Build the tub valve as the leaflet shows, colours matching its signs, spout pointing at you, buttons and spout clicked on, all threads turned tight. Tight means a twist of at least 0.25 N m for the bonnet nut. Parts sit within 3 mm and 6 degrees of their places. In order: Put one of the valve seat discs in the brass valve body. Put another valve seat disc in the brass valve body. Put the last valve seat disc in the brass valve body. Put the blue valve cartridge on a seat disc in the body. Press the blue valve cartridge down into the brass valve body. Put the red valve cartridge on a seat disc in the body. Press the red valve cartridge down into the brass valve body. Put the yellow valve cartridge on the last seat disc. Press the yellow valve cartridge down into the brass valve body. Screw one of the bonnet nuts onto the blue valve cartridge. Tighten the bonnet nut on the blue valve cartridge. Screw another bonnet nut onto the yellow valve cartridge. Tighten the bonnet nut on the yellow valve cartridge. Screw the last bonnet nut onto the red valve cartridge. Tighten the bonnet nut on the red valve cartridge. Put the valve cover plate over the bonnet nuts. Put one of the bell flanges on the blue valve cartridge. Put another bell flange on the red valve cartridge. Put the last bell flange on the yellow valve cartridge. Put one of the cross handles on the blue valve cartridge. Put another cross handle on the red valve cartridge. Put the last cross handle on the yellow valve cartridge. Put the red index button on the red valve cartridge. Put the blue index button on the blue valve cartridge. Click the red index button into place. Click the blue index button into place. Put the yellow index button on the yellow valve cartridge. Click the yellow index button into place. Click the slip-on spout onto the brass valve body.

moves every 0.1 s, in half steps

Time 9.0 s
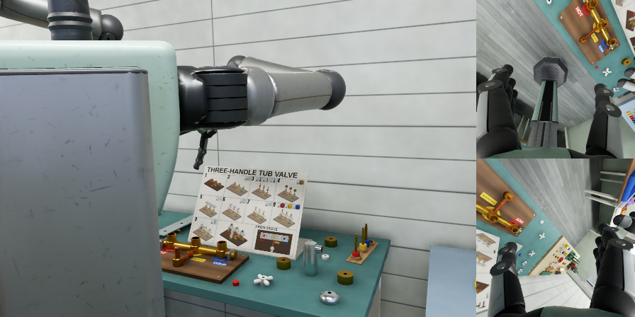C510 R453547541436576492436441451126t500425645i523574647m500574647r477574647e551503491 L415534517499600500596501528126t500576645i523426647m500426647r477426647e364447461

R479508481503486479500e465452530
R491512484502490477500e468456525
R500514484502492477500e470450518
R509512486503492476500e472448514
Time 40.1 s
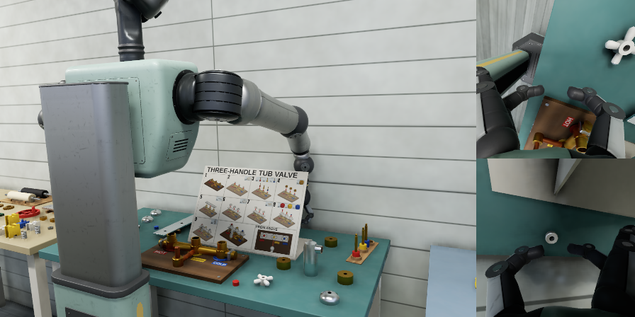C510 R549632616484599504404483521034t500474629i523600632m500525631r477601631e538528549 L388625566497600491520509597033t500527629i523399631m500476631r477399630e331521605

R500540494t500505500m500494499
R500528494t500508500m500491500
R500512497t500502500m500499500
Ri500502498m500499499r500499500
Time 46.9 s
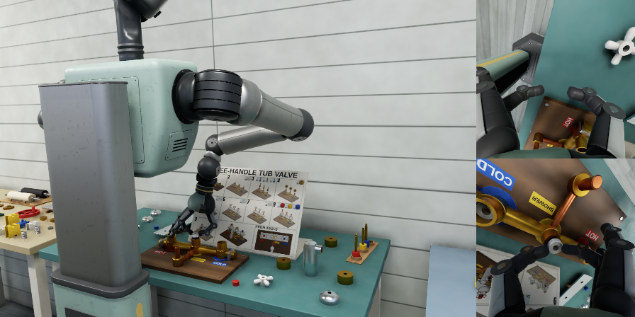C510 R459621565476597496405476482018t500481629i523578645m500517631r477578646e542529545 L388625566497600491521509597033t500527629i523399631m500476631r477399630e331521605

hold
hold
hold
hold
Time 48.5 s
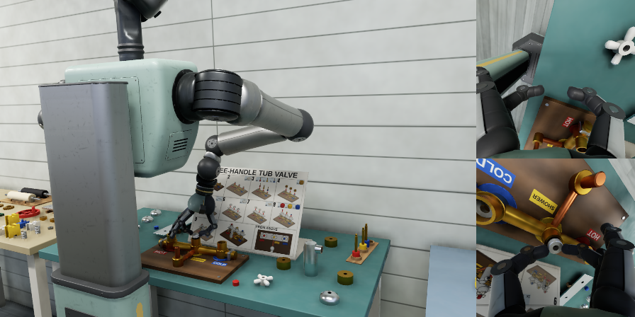C510 R459622565477597497404477482018t500481629i523578645m500517631r477578646e542529545 L388625566497600491521509597033t500527629i523399631m500476631r477399630e331521605

R502502499
R500504497
R500506497
R502506499
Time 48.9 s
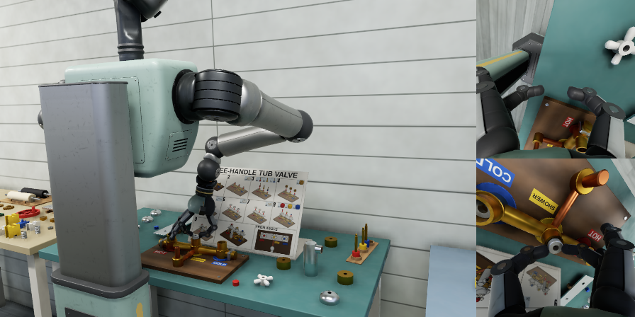C510 R459623565477597497404477482018t500481629i523578645m500517631r477578646e542530545 L388625566497600491520509597033t500527629i523399631m500476631r477399630e331521605

R502504499
Rt500504498i500501500r500500499
R500502497t500505498m500490494
Rm500489494
Rt500506498m500487493
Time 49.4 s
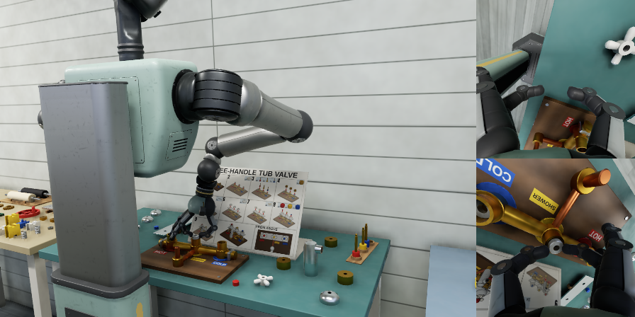C510 R459623565477597497404477482018t500481629i523579645m500517631r477578645e542530545 L388625566497600491521509597033t500527629i523399631m500476631r477399630e331521605

Rt500507497i500500499m500485492
Rt500508497m500485491
hold
Ri500499500
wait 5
L503498497
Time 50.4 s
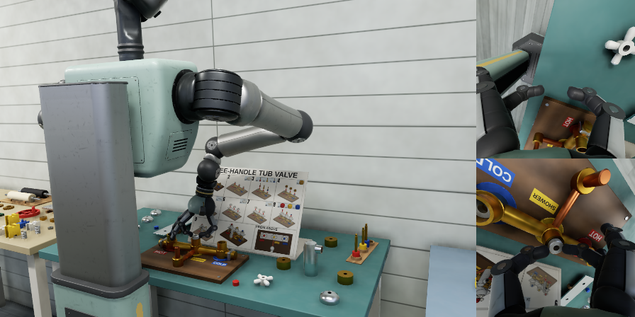C510 R459623565477597497404477482018t500482629i523577645m500517631r477578645e542530545 L388625566497600491521509597033t500527629i523399631m500476631r477399630e331521605

hold
hold
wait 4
Rt500504499m500492496
Rt500499500m500499500
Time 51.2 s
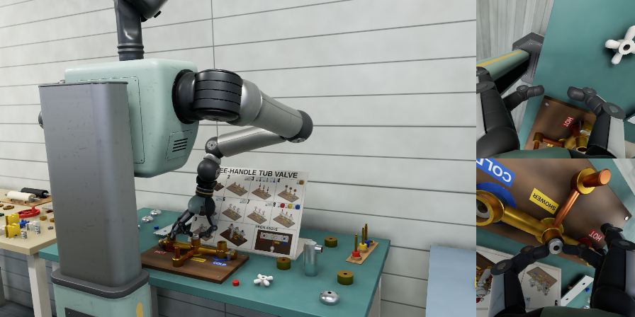C510 R459623565477597497404477482018t500482629i523577645m500517631r477578645e542530545 L388625566497600491521509597033t500527629i523399631m500476631r477399630e331521605

Rm500501500
hold
Rt500498501m500502500
Rt500497501i500502499m500502500r500502499
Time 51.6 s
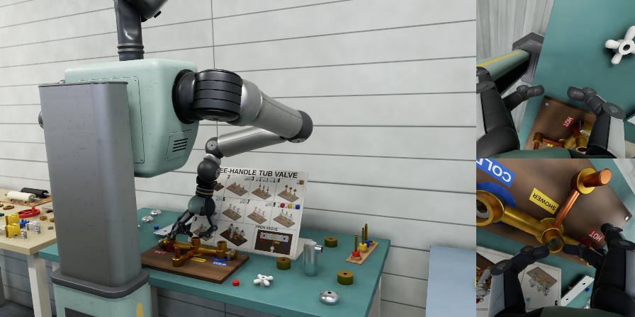C510 R459623565477597497404477482019t500481628i523577645m500518631r477578645e542530545 L388625566497600491521509597033t500527629i523399631m500476631r477399630e331521605

Rt500493501i500505498m500505500r500505498
Rt500490502i500514493m500505500r500514493
Rt500490501i500515492m500504499r500516491
Rt500491501i500513492r500513491 L500498497
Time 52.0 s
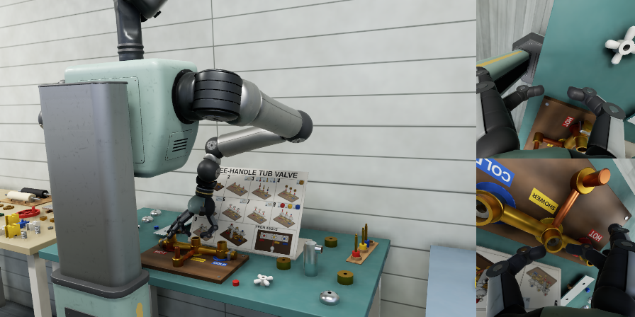C510 R459623565477597497404477482031t500475628i523589639m500523631r477589639e542530545 L388625566497600491520509597033t500527629i523399631m500476631r477399630e331521605

Rt500497501i500512491r500512491
Rt500501500i500509493
R505490496i500507495m500501500
R510472494500502500500r500503498
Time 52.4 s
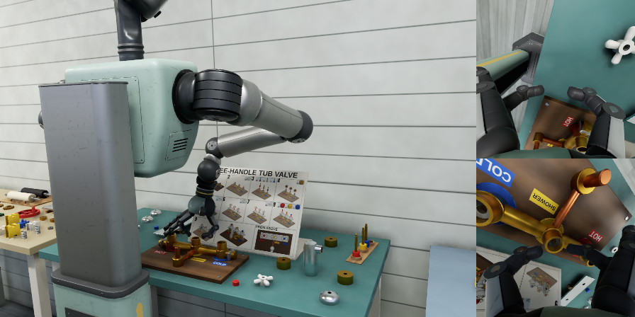C510 R459623565477597497404477482034t500472629i523601630m500524630r477601631e542530545 L388625566497600491521509597033t500527629i523399631m500476631r477399630e331521605

R529462488500506500500i500501499m500501500
R557468480499512498500
R581478472499516498500i500502498e562472441
R597484466499518498500i500503497e571468423
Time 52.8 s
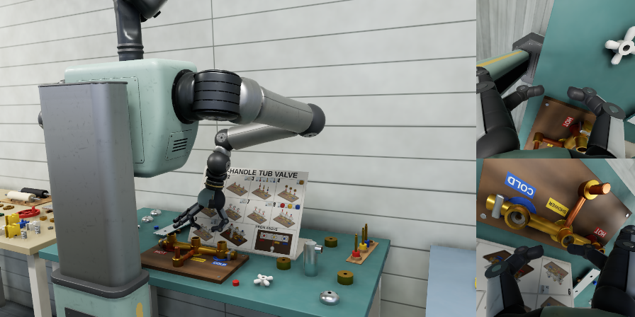C510 R471616562477597498403477490034t500473629i523600631m500525630r477603629e552525537 L388625566498600491520509597033t500527629i523399631m500476631r477399630e331521605

R603486463497518497500
R603488466497518497500
R603490466497518497500
R606492464497520497500
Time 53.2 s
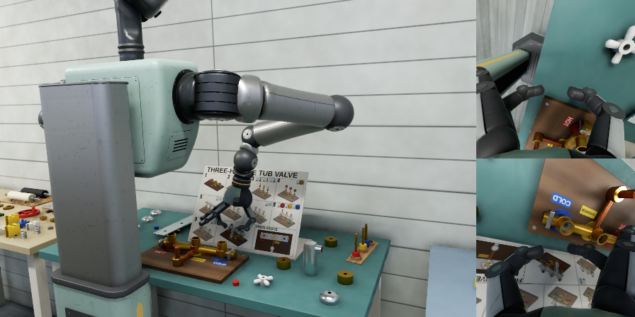C510 R493614555479598499402479505034t500473629i523600631m500525630r477603629e566519516 L388625566497600491520509597033t500527629i523399631m500476631r477399630e331521605

R605492465497520497500
R607492465497520497500
R606494466499520496500e519476406
R605494465498520494500e515472410
